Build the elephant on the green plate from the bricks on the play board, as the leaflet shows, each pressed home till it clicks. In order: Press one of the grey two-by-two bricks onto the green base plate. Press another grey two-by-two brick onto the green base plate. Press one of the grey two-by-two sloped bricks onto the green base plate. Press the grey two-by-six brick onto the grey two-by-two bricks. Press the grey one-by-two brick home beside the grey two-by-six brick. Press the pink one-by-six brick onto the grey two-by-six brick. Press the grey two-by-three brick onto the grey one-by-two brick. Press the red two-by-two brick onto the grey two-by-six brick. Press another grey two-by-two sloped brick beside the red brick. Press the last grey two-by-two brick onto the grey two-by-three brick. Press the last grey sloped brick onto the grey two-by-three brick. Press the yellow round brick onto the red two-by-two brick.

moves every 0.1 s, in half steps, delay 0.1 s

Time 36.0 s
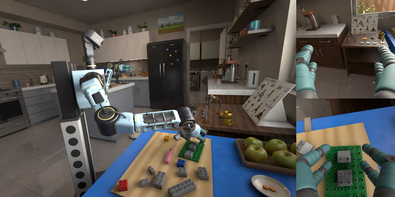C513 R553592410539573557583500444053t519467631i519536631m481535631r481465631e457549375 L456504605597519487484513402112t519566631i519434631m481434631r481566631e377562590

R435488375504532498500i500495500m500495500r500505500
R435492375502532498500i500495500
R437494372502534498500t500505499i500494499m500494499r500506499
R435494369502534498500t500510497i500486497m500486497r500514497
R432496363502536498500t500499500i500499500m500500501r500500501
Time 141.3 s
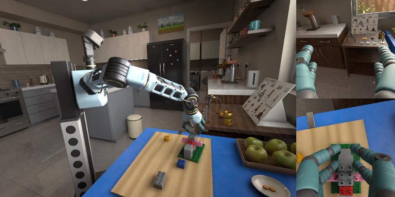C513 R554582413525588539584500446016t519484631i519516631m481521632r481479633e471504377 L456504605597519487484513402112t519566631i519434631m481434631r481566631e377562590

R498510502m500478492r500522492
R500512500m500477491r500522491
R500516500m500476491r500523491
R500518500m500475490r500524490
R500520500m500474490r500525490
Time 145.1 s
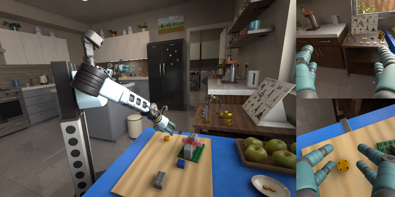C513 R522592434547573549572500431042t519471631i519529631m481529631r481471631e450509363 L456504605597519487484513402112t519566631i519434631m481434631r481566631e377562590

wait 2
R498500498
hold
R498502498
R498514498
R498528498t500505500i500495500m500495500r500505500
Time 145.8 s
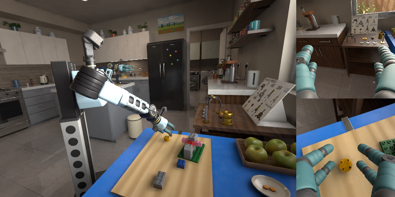C513 R522593434547573549572500431042t519471631i519529631m481529631r481471631e450510363 L456504605597519487484513402112t519566631i519434631m481434631r481566631e377562590

R498536498
R498536498t500505500i500495500m500495500r500505500
R500526498t500505500i500495500m500494500r500505500
Rt500502499i500497499m500496499r500503499
R498506500t500511497i500483495m500483495r500517495
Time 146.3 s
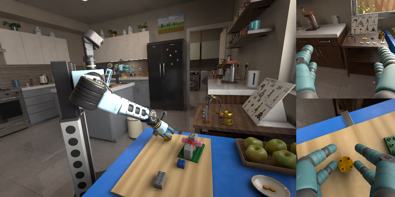C513 R522599434547573549572500431030t519478631i519523631m481523631r481477631e449518362 L456504605597519487484513402112t519566631i519434631m481434631r481566631e377562590

Rt500519492i500471487m500470486r500530487
Rt500521491i500469485m500466483r500534484
Rt500493503i500510504m500500501r500500501
Rm500500501r500500501
hold
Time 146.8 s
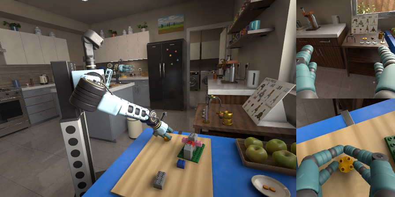C513 R522599434547573549572500431003t519488628i519507626m481522631r481478631e448520362 L456504605597519487484513402112t519566631i519434631m481434631r481566631e377562590

R500498498t500496502i500507503m500496500r500503500
R500478498i500502501m500495500r500504500
R501452494t500501500m500494499r500505499
R508438483r500506499
R515436472500502500500m500494498
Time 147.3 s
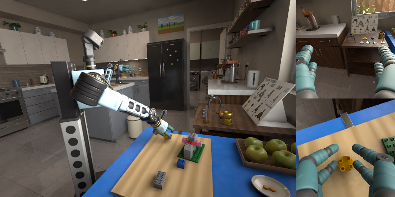C513 R522596434547573549572500431022t519481631i519519631m481522632r481478632e449515362 L456504605597519487484513402112t519566631i519434631m481434631r481566631e377562590

R522440463m500493498r500507499e513400527
R534440448500504498500r500508498e478458501
R546440428500506498500m500492498e456506481
R554440413t500503499i500496499m500493498e453528475
R559440405t500507498i500490497m500487496r500514496
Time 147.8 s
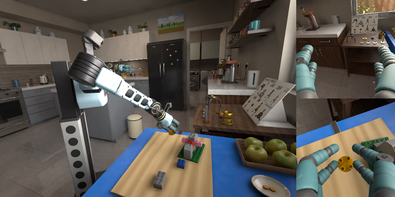C513 R529584423549573547570499429022t519481631i519519631m481522632r481478632e449500364 L456504605597519487484513402112t519566631i519434631m481434631r481566631e377562590

R561444402502502502500t500511496i500483493m500480492r500521492
R563446402502504500500t500511496i500483493m500477491r500523491
R558462409t500495502i500506502m500496499r500505499
R551490418500504500500i500512505m500495499r500505499
R537518437500504500500t500494503i500510505m500494499r500507499
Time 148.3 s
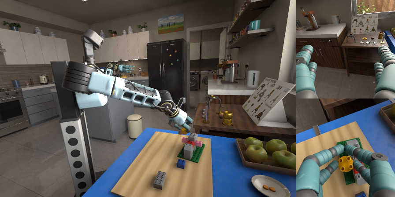C513 R541574404549573547569500427004t519488629i519508628m481522632r481478632e444506361 L456504605597519487484513402112t519566631i519434631m481434631r481566631e377562590

R522540461m500492499r500508498
R508540481m500490498r500509498
R501528494m500489498r500510498
Rm500488497r500511497
Rm500488497r500513497
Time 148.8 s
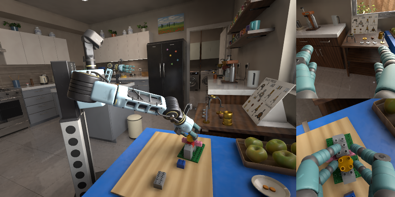C513 R545580398550573547568501427015t519485631i519516631m481521632r481478633e447513361 L456504605597519487484513402112t519566631i519434631m481434631r481566631e377562590

Rm500487496r500514496
Rm500486496r500515496
Rm500485496r500516495
R498502500m500484495r500517495
R500506502500498500500m500483495r500518494
R500508504m500482494
R500508504m500481493r500519493
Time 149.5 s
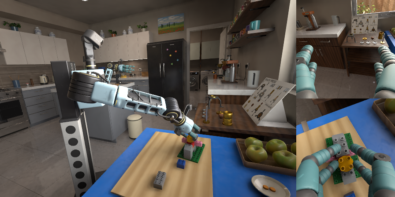C513 R545581398550573546568500427015t519485631i519516631m481521633r481479633e447514361 L456504605597519487484513402112t519566631i519434631m481434631r481566631e377562590

R500508502m500480493r500520493
R498508502m500479492r500521492
R498510502m500478492r500522492
R498510502m500477491r500523491
R498512500r500524491
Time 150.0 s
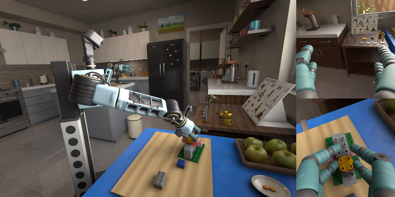C513 R546583399550573547568500427015t519485631i519516631m481521632r481479632e447516361 L456504605597519487484513402112t519566631i519434631m481434631r481566631e377562590

R500514500m500476490r500524490
R500518500m500475490r500525490
R500520502m500474489r500526489
R500518500m500473489r500527489
Rm500473488r500527488
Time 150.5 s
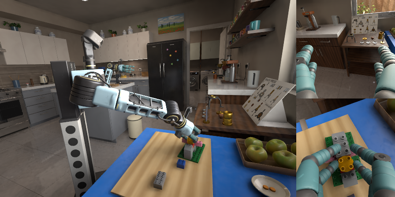C513 R546584399550573547568500427015t519485631i519516631m481521632r481479632e448517362 L456504605597518487484513402112t519566631i519434631m481434631r481566631e377562590

R500516500m500472488r500528488
Rm500471487r500529487
Rm500470487
Rm500469486r500530486
Rm500468486
R500512500t500487500i500513500m500480490r500519490
R500504500t500475500i500524500m500493494r500506494
R500500500m500496495r500502495
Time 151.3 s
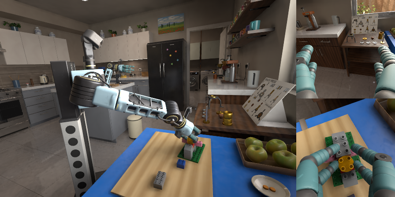C513 R546584399550573546568500427026t519478631i519521632m481521631r481480631e448517362 L456504605597518487484513402112t519566631i519434631m481434631r481566631e377562590

Ri500515499m500499496r500499496
R498496498m500502498r500496498
Rt500499500m500506500r500494500
Rm500509501r500491502
Rm500513503r500487503
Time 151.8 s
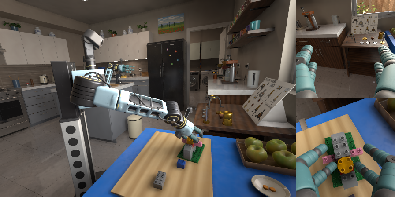C513 R546584399549573547568500427064t519460631i519540631m481525628r481474628e448517362 L456504605597519487484513402112t519566631i519434631m481434631r481566631e377562590

R498498500m500513503r500488503
Rm500510502r500491502
hold
R498486496t500490500i500511500m500513500r500487500
R497464490t500482500i500518500m500519500r500481500
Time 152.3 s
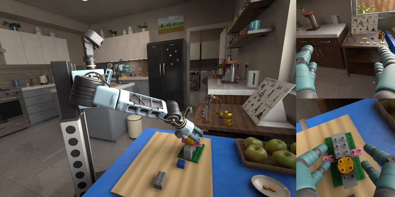C513 R546584399549573547568500427064t519460631i519540631m481539631r481461631e448516362 L456504605597519487484513402112t519566631i519434631m481434631r481566631e377562590

R495442472500496498500
R492430447502494498500
R491428421502492498500
R489430403502490498500m500502500
R490434394502490498500
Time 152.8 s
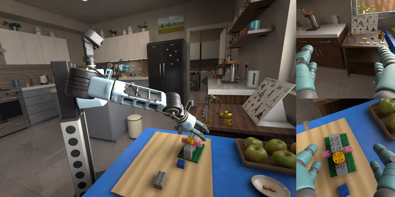C513 R545572390549573548570500429099t519442631i519557631m481557631r481443631e445510361 L456504605597519487484513402112t519566631i519434631m481434631r481566631e377562590

R490436392502490498500
R488440399502490498500
R487446407502492498500
R489454421502492498500
R492462432
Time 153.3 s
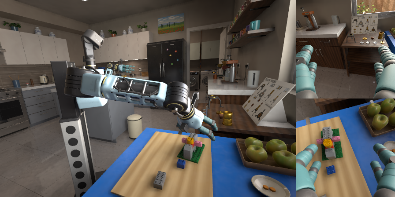C513 R543560370546571553575500434099t519442631i519558631m481558631r481442631e444509361 L456504605597519487484513402112t519566631i519434631m481434631r481566631e377562590

R494474450502496500500
R495486472
R497494488
hold
hold
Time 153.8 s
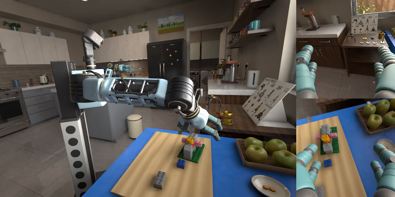C513 R543556362545570555577501436099t519442631i519558631m481558631r481442631e447514361 L456504605597519487484513402112t519566631i519434631m481434631r481566631e377562590

hold
hold
hold
hold
hold
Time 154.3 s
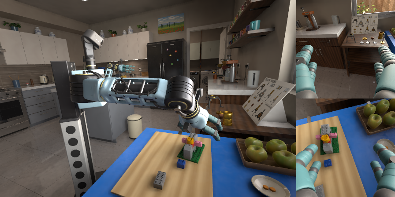C513 R543556362545571555577501436099t519442631i519558631m481558631r481442631e447514361 L456504605597519487484513402112t519566631i519434631m481434631r481566631e377562590

hold
hold
hold
hold
hold
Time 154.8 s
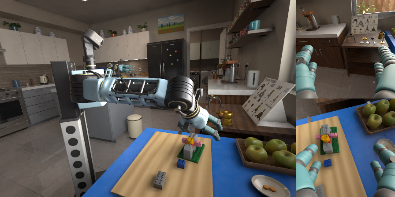C513 R543556362545571555577500436099t519442631i519558631m481558631r481442631e447514361 L456504605597519487484513402112t519566631i519434631m481434631r481566631e377562590

done
